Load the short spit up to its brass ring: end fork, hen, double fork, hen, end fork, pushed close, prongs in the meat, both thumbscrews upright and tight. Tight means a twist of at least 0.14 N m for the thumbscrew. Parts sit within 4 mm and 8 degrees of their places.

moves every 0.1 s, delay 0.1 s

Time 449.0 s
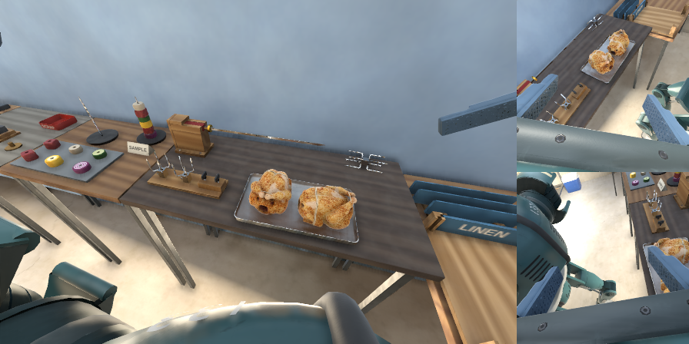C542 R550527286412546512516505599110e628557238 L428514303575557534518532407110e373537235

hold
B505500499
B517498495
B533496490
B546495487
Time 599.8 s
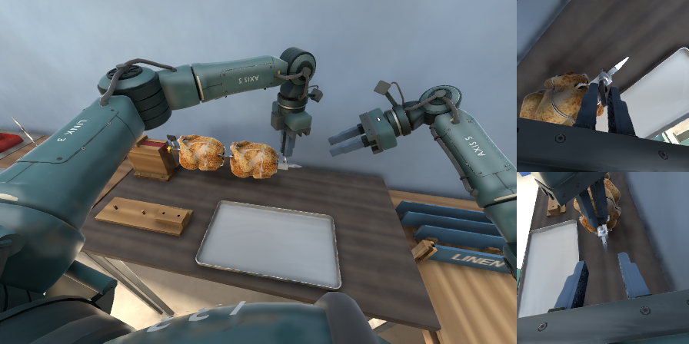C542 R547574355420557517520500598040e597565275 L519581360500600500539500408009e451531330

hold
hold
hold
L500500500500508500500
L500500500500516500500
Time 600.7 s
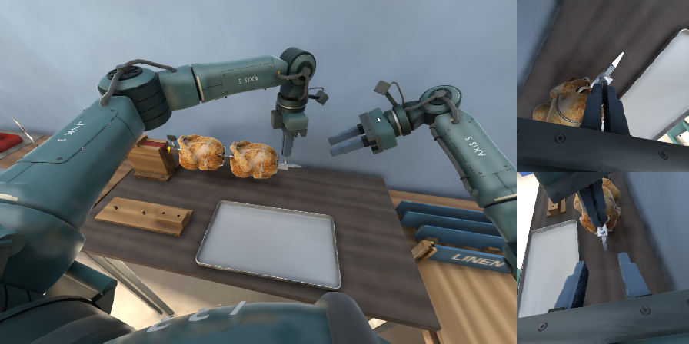C542 R547574355420557517520500598040e597565275 L519581360500600500516500401005e451532330

L500500500500516500500
L500500500500516500500
L500500500500516500500
L500500500500515500500
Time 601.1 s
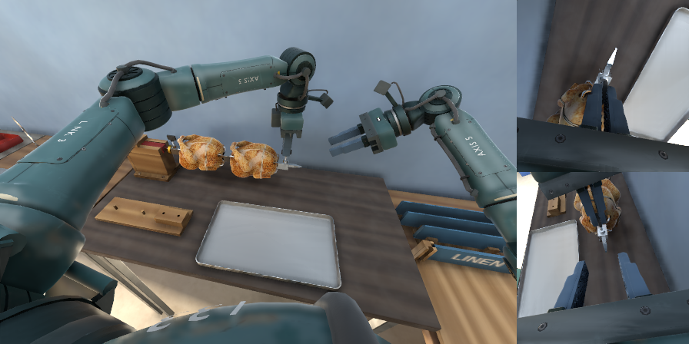C542 R547574355420557517521500598040e597565275 L519581360500600501492501400005e451532330

L500500500500512500500
L500500499500508500500
L500500499500506500500
L500500500500499500500
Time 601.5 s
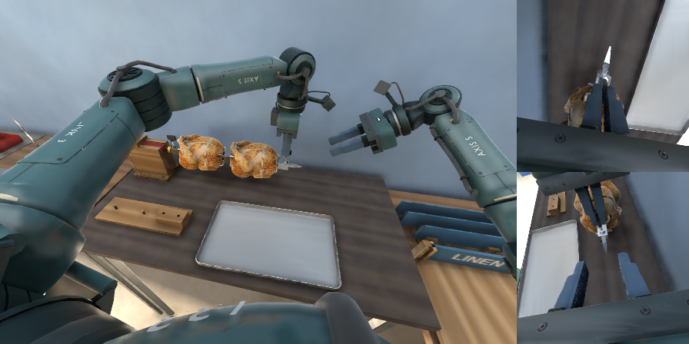C542 R547574355420557517521500598040e597565275 L519581360500600501476501403005e451532330

hold
hold
hold
hold
L500500500500499500510
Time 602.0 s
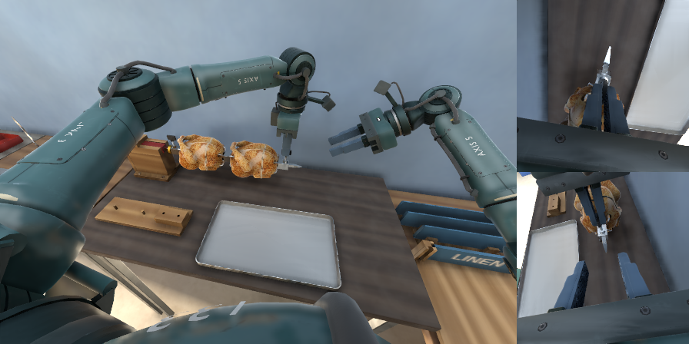C542 R547574355420557517521500598040e597565275 L519581360500600501477501403005e451532330

L500500500500499500509
L500500500500500500500
hold
L500498500500500500506
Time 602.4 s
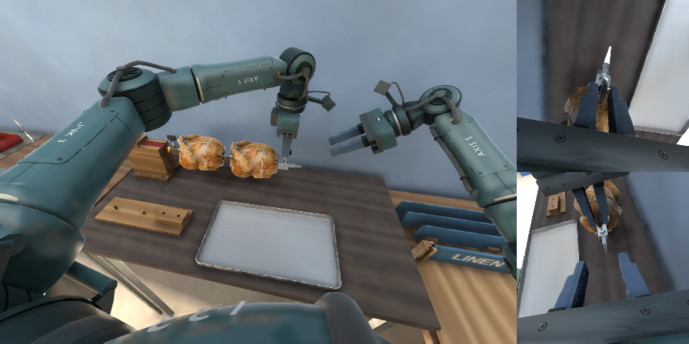C542 R547574355420557517520500598040e597565275 L519581360500600501477501403014e451532330

L500493500
L500487497
L498480491
L496477482
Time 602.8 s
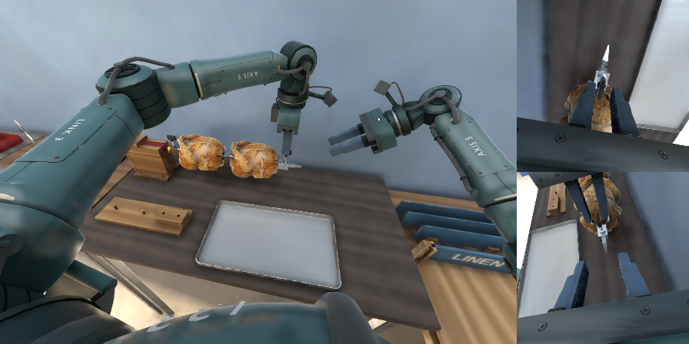C542 R547574355420557517520500598040e597565275 L519577359500600501477501403020e451531330

L493477469
L491480461
L491483459
L492488463
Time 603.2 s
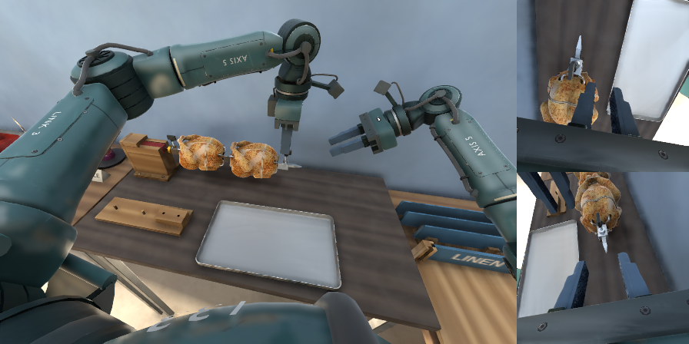C542 R547574355420557517520500598040e597565275 L516568346500600501477501403020e445526329

L494493474
L497496485
L499498493
hold
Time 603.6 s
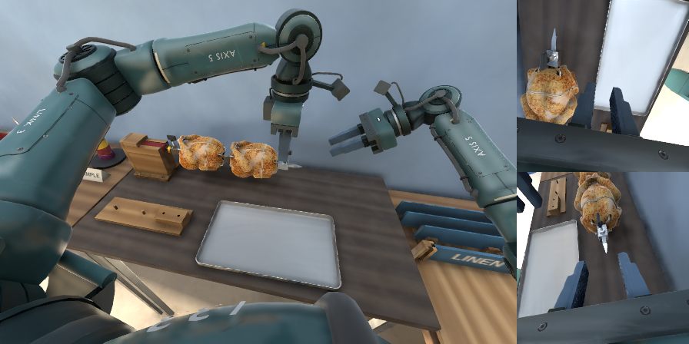C542 R547574355420557517520500598040e597565275 L514565336500600501477501403020e441524329

hold
hold
hold
hold
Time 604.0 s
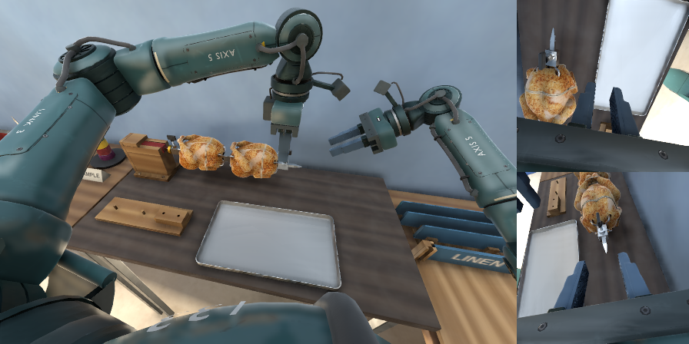C542 R547574355420557517520500598040e597565275 L514565336500600501477501403020e441524329

hold
hold
hold
hold
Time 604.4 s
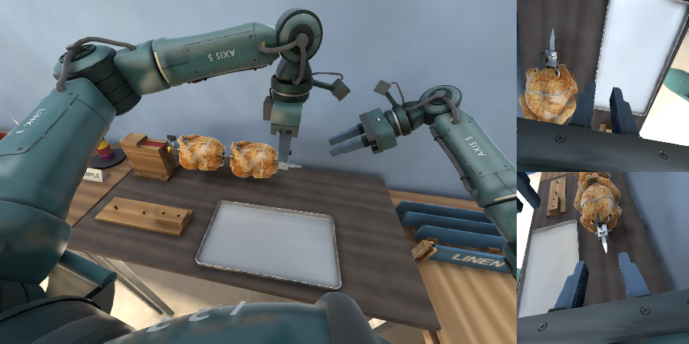C542 R547574355420557517521500598040e597565275 L514565336500600501477501403020e441524329

done
